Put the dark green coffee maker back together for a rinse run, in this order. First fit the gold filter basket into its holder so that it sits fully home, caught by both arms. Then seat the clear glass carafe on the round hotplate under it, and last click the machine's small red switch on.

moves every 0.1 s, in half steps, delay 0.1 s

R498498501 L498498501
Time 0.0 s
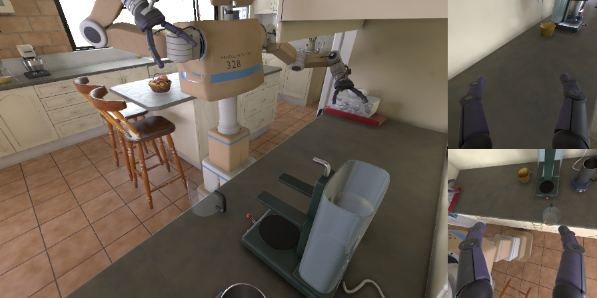C532 R463522421562576480443527422126t500426646i500574647e385507466 L652592496495545411400504507126t500575646i500426647e611561589

hold
R502496496500498496500
R510492486501494490500
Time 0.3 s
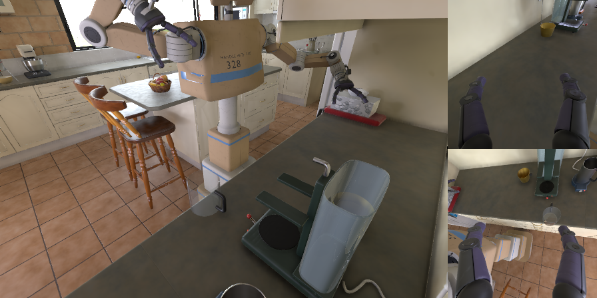C532 R463522421562576480443527422126t500426646i500574647e385507466 L652592497495545411400504507126t500575646i500426647e611561589

R518486476501492487500 L497496499
R526482467503488482500
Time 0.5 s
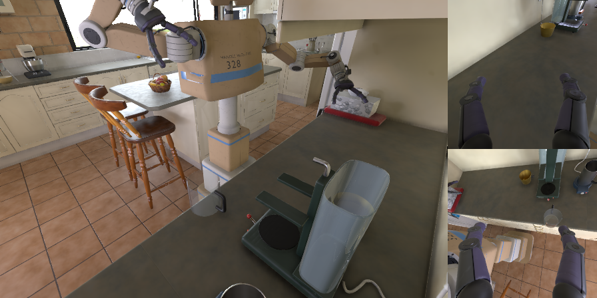C532 R464522420565574482445529421126t500426646i500574647e385508463 L652592497495545411400504507126t500575646i500426647e611561589

R535482458502486477500
R546480449504486473500
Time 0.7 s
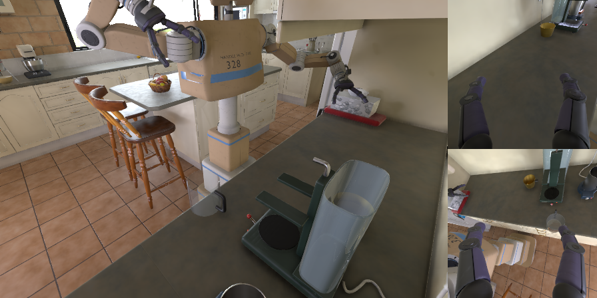C532 R467520417570570485451533419126t500426646i500574647e385509458 L652592497495545411400504507126t500575646i500426647e611561589

R556482443506486472500e515524409
R568486435508486471500e523528399
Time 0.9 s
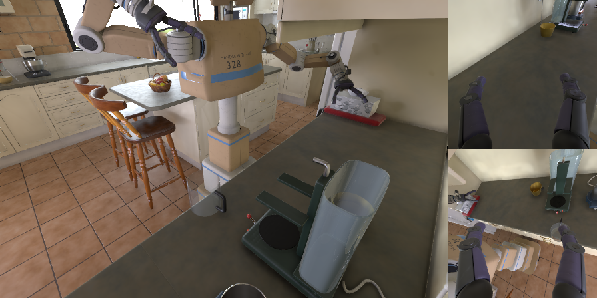C532 R473518411577563491459539417126t500426646i500574647e385511449 L652592496495545411400504507126t500575646i500426647e611561589

R579492428508488471500e536532394
R595502422512490474500e548528390
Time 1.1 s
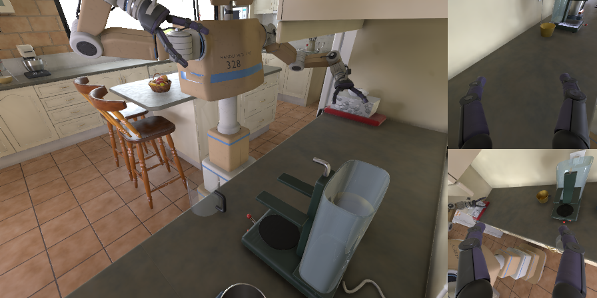C532 R480516404584555498468545417126t500426646i500574647e388513438 L652592496495545411400504507126t500575646i500426647e611561589

R611514424513492480500e563520391
R626530426512494485500e578516393
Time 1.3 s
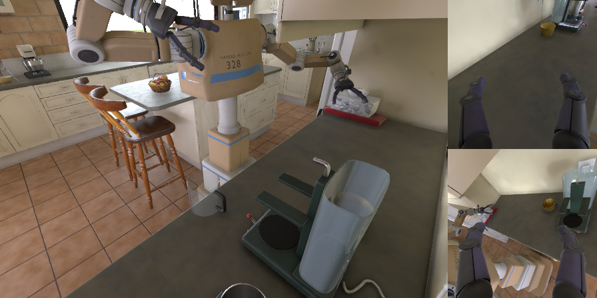C532 R490516396589546504477552418126t500426646i500574647e393516426 L652592496495545411400504507126t500575646i500426647e611561589

R637546436509496492500
R646562446507500500500e601508409
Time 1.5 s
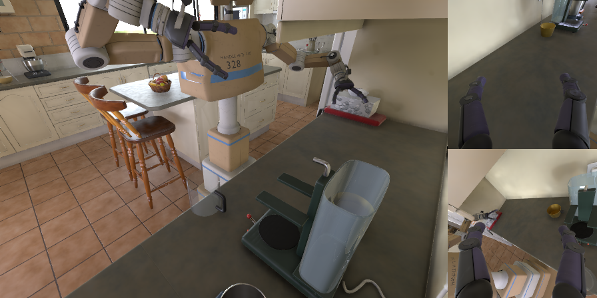C532 R504519388591541510482557420126t500426646i500574647e402518414 L652592496495546411400504507126t500575646i500426647e611561589

R647578458503502508500e611502421
R647590470495502515500e618490432
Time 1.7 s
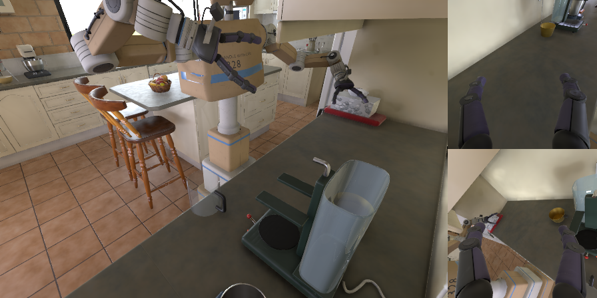C532 R520526381590541513484560422126t500426646i500574647e413519404 L652592496495546411400504507126t500575646i500426647e611561590

R636598479489504519500e621486448
R625602487484506522500e623486462
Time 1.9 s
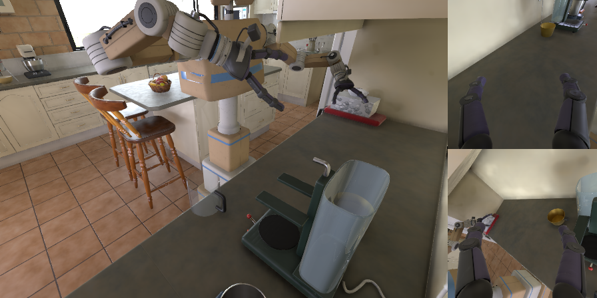C532 R536537377588546513481559421126t500426646i500574647e426518396 L652592496495546411400504507126t500575646i500426647e611561590

R608600490477506524500e621488474
R593594490470504524500e615482486
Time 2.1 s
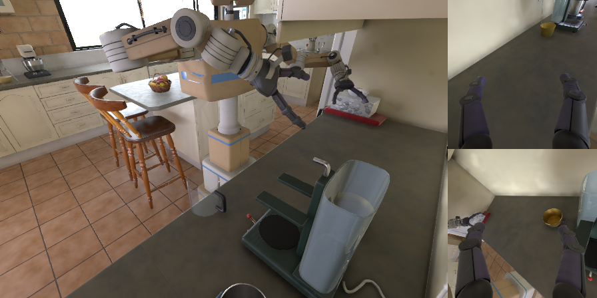C532 R550548375584554510475553419126t500426646i500574647e439516391 L652592496495546411400504507126t500575646i500426647e611561590

R575582487467504523500e605478497
R560566485464504521500e600480504
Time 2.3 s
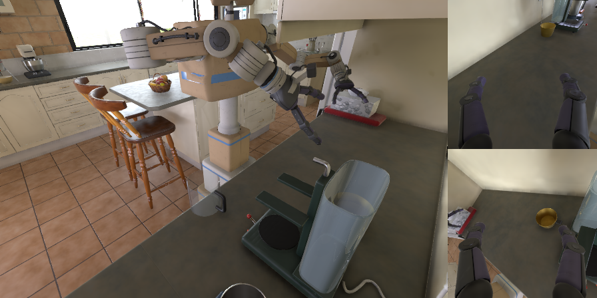C532 R561559374578562503470542414126t500426646i500574647e452514390 L652592496495545411400504507126t500575646i500426647e610561590

R550554482464502518500e590478511
R539538480466502514500e578482514
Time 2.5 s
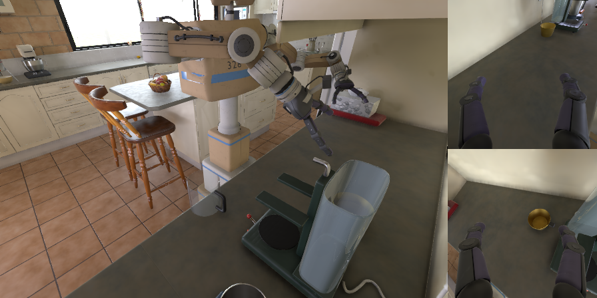C532 R567567372573568495467528410126t500426646i500574647e462512390 L652592496495545411400504507126t500575646i500426647e610561590

R529526482470502512500e566488514
R521514484475502509500e549490514
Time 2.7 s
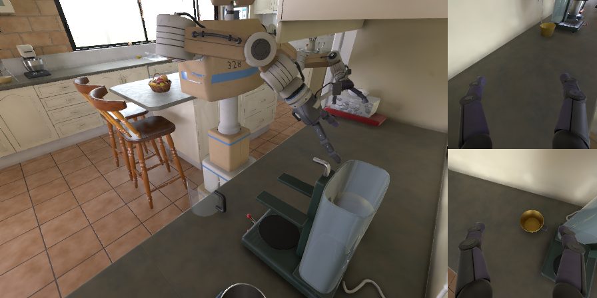C532 R572572369569571486466515407126t500426646i500574647e470510391 L652592496495545411400504507126t500575646i500426647e610561590

R512506490483500506500e538494511
R506502494488500503500e524496508
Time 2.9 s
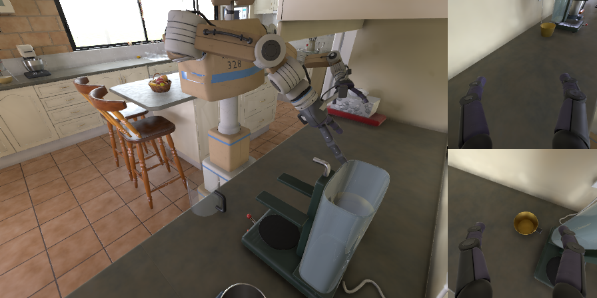C532 R575574367566572479465505406126t500426646i500574647e475509393 L652592497495545411400504507126t500575646i500426647e610561590

hold
hold
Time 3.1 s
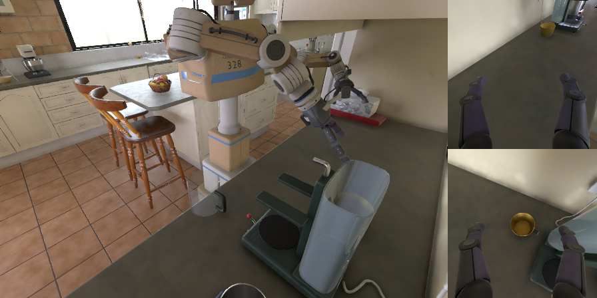C532 R576575367565572476465500406126t500426646i500574647e477508393 L652592497495545411400504507126t500575646i500426647e610561590

hold
hold
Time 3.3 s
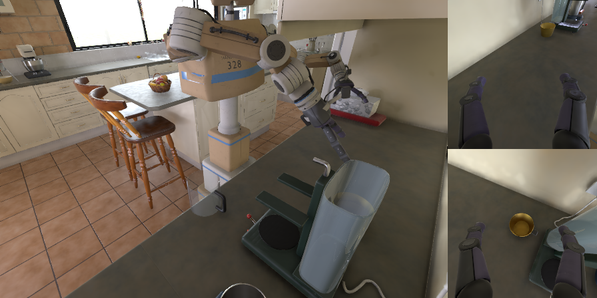C532 R576575366565572475465500406126t500426646i500574647e477508394 L652592497495545411400504507126t500575646i500426647e610561590

hold
hold
R494496502
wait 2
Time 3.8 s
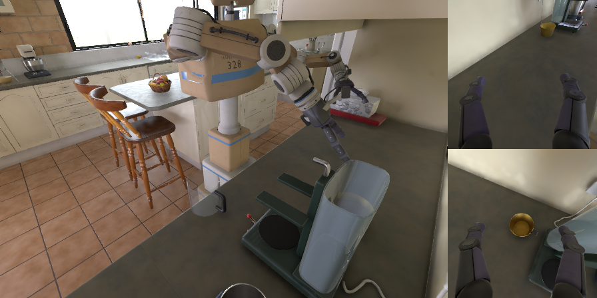C532 R576575367565572475465500406126t500426646i500574647e477508394 L652592496495545411400504507126t500575646i500426647e610561590

R496496500
hold
R496500500 L496498500
R496508500e504518500 L496506500e503510493
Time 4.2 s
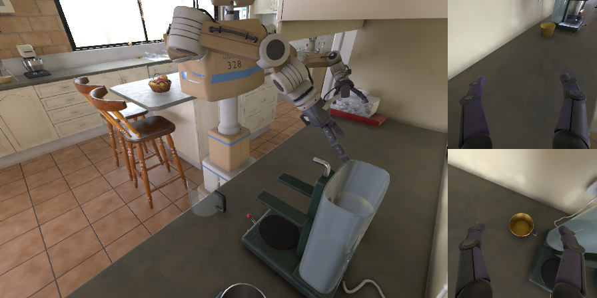C532 R576574367565572475465500406126t500426646i500574647e477508393 L652592496495545411400504507126t500575646i500426647e610561590

R496520500e504534500 L496520500e503524493
R496536500e504548500 L496534500e503538493
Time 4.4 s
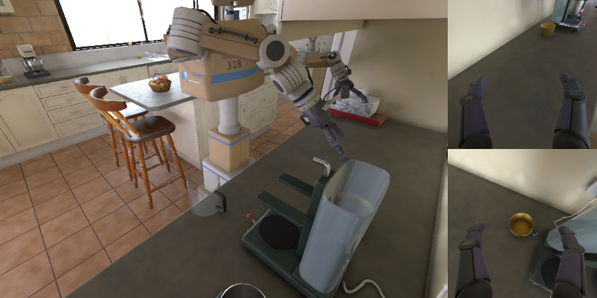C532 R576575367565572475465500406126t500426646i500574647e477509393 L652593497495545411400504507126t500575646i500426647e610562590

R496546500e504556500 L497544502e502546492
R496552500e506560498 L497552502e502548492
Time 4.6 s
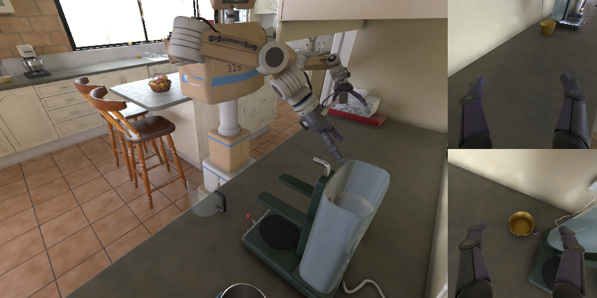C532 R576579367565572476465500406126t500426646i500574647e477514393 L652597496495545411400504507126t500575646i500426647e610566590

R497544499e506554498 L497544499e503544493
R498542501e504550500 L497540499e503542493
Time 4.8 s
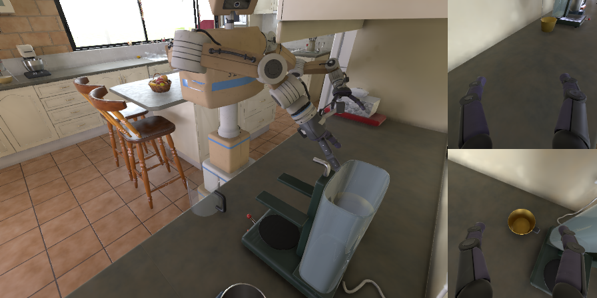C532 R576585367565572475465500406126t500426646i500574647e476520393 L652603497495545411400504508126t500575646i500426647e610571589

R497542502e504550500 L496538500e503544493
R496536500e504548500 L496536500e501544494
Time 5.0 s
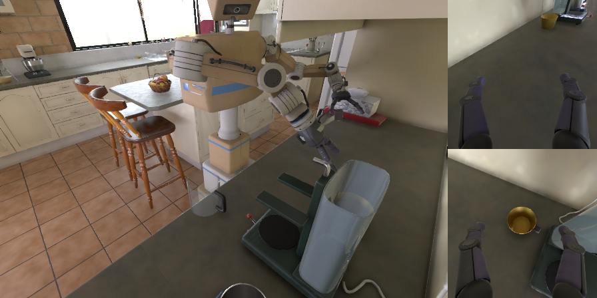C532 R576590366565572475465500406126t500426646i500574647e476525393 L652608496495545411400504507126t500575646i500426647e610576589

R496536500e504548500 L496536500e502542496
R496540500e504550500 L496540500e504542495
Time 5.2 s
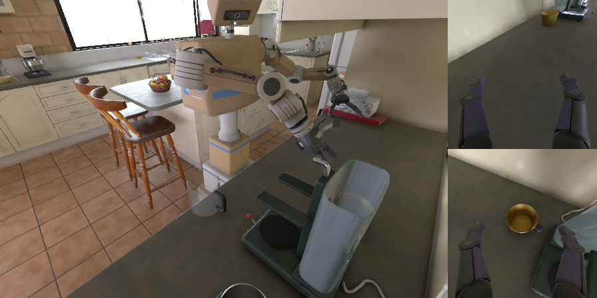C532 R576595367565572475465500406126t500426646i500574647e476530392 L652612497495545411400504507126t500575646i500426647e610581589

R497540499e504550500 L497540499e503542493
R497538499e504548500 L497534499e503542493
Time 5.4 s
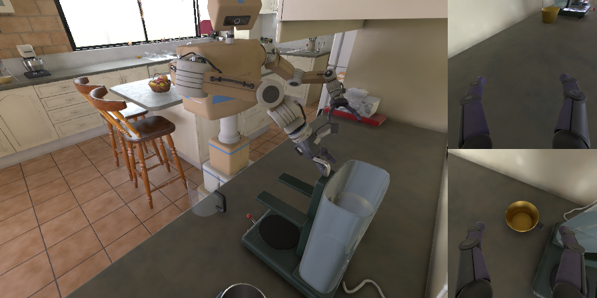C532 R576599367565572476465500406126t500426646i500574647e476536392 L652617497495545411400504508126t500575646i500426647e610585589

R496528500e504544500 L497526502e504540495
R497512502e503530501 L496512500e505526497
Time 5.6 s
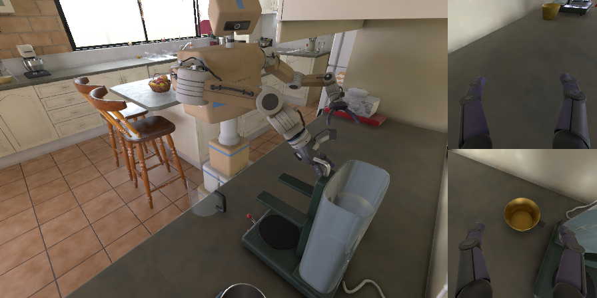C532 R576604366565572475465500406126t500426646i500574647e476541392 L652621496495545411400504507126t500575646i500426647e610590589

Re503514501
hold
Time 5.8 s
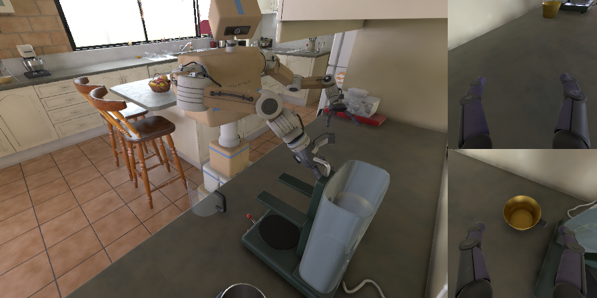C532 R576606366565572475465500406126t500426646i500574647e476544392 L652623496495545411400504507126t500575646i500426647e610593589

hold
hold
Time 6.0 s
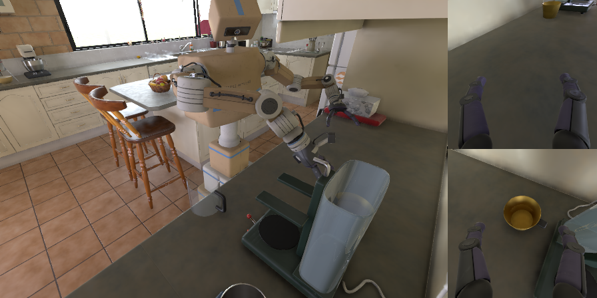C532 R576605367565572475465500406126t500426646i500574647e476544392 L652623496495545411400504507126t500575646i500426647e610593589

R497500499
R505508497
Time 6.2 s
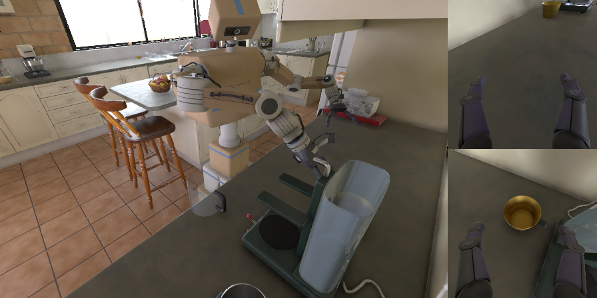C532 R576606367565572475465500406126t500426646i500574647e476544392 L652623496495545411400504507126t500575646i500426647e610593589

R516520495
R521526491
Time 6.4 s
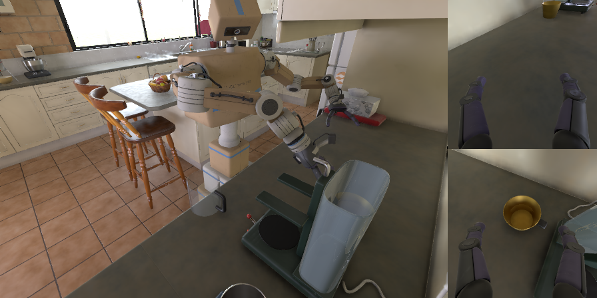C532 R576607366565572476465500406126t500426646i500574647e477545392 L652623496495545411400504507126t500575646i500426647e610593589

R521524491500500500500
R513516494
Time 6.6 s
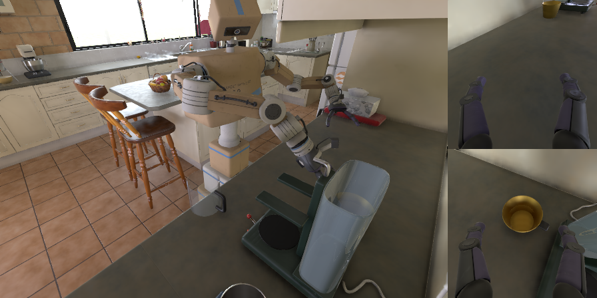C532 R579610365565572476465500406126t500426646i500574647e480547393 L652623496495545411400504507126t500575646i500426647e610593589

R503506498 L497496502
hold
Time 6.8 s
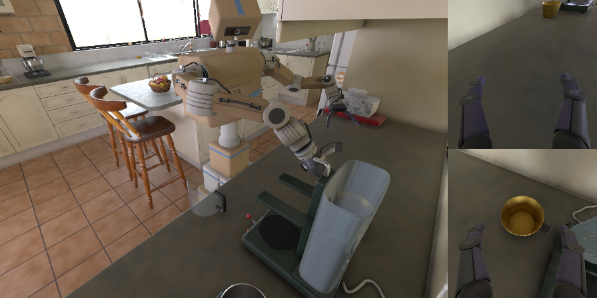C532 R581612364565572476465500406126t500426646i500574647e482548393 L652623496495545411400504507126t500575646i500426647e610593589

hold
hold
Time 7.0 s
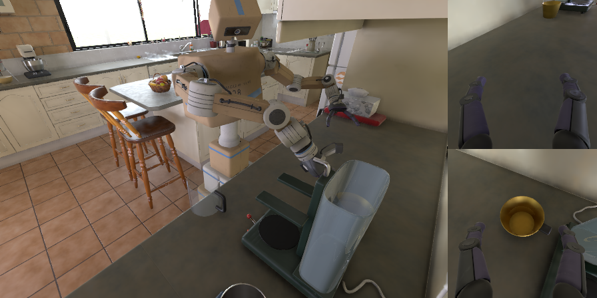C532 R581612364565572476465500406126t500426646i500574647e482548393 L652623497495545411400504507126t500575646i500426647e610593589

R509510496
R523526492
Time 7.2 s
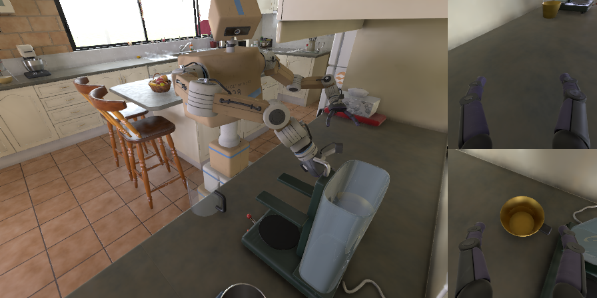C532 R582612364565572476465500406126t500426646i500574647e482548393 L652623497495545411400504507126t500575646i500426647e610593589

R535538487
R538544485e568522532
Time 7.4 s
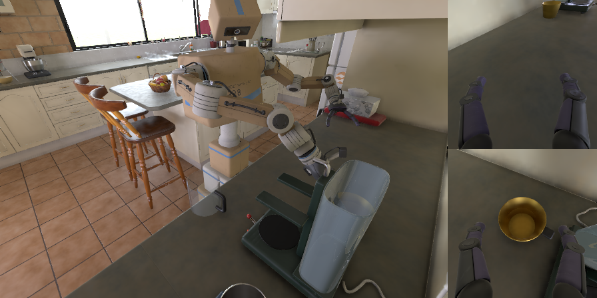C532 R585616363565572476465500406126t500426646i500574647e486550395 L652623497495545411400504507126t500575646i500426647e610593589

R535540487500502500500e565522539
R531530489e559532540
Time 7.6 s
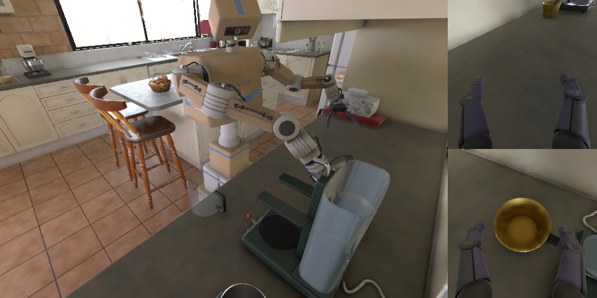C532 R590621361565572476465500406126t500426646i500574647e493553398 L652623496495545411400504507126t500575646i500426647e610593589

R523526492e551534539
R516518492499500498500e543530537
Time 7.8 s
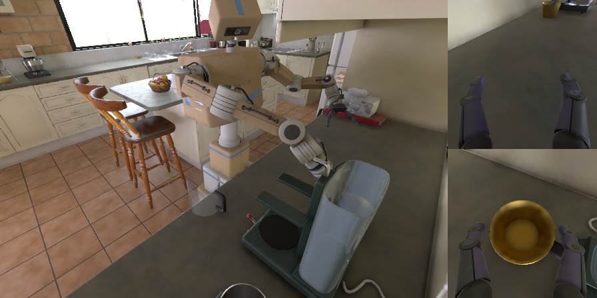C532 R593625360564573476465501406126t500426646i500574647e499556402 L652623497495545411400504507126t500575646i500426647e610593589

R507510496
hold
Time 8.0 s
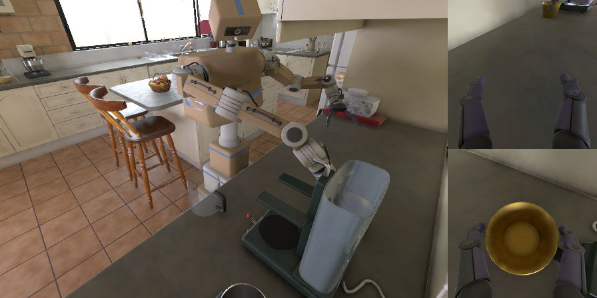C532 R595627359565572476465501406126t500426646i500574647e503558405 L652623497495545411400504507126t500575646i500426647e610593589

R494498502
hold
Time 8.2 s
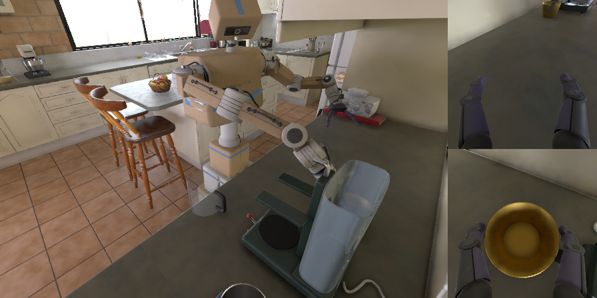C532 R595627359565572476465500406126t500426646i500574647e504559406 L652623497495545411400504507126t500575646i500426647e610593589

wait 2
R495496503
R493496504
hold
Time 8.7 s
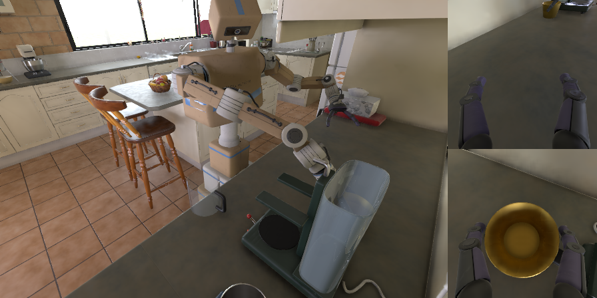C532 R596627359565572476465500406126t500426646i500574647e504559406 L652623497495545411400504507126t500575646i500426647e610593589

hold
hold
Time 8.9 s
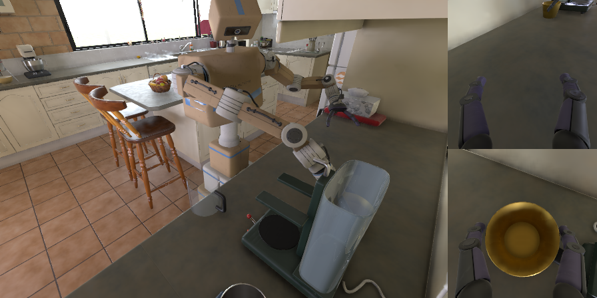C532 R595627359565572476465500406126t500426646i500574647e503559406 L652623497495545411400504507126t500575646i500426647e610593589

Rt500512500i500488500
hold
Rt500511500i500489500
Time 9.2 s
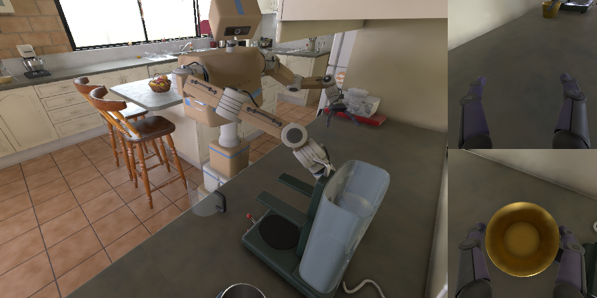C532 R595627359565572476465500406126t500428647i500571647e503559406 L652623497495545411400504507126t500575646i500426647e610593589

Rt500507499i500490499
Rt500506500i500489500
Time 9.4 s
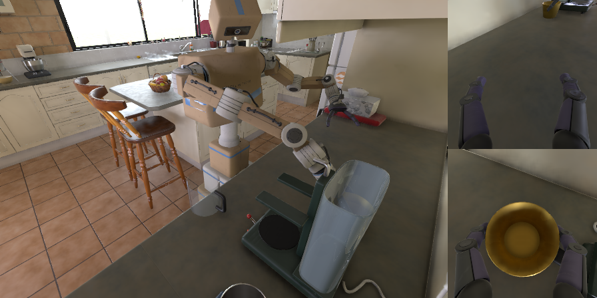C532 R595627359565572476465500406108t500437646i500562647e503559406 L652623497495545411400504507126t500575646i500426647e610593589

Rt500505500
Rt500498501i500496501
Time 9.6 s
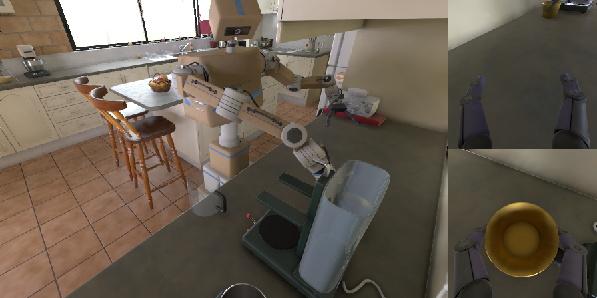C532 R595627359565572476465500406100t500441646i500557647e503559406 L652623497495545411400504507126t500575646i500426647e610593589

Rt500506502i500485501
Rt500514503i500473501
Rt500518502i500472500
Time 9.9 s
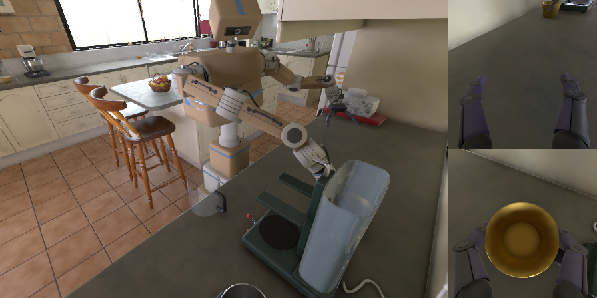C532 R595627359565572476465500406101t500439646i500557647e503559406 L652623497495545411400504507126t500575646i500426647e610593589

R494486502t500521501i500469499
R494466502i500468498
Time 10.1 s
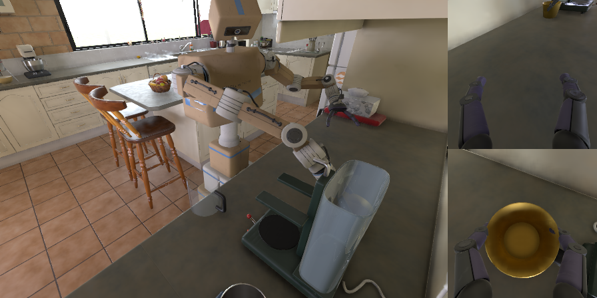C532 R595627359565572476465500406099t500441647i500556647e503559406 L652623497495545411400504507126t500575646i500426647e610593589

R491444504t500518500
R484432508500502500500t500516501
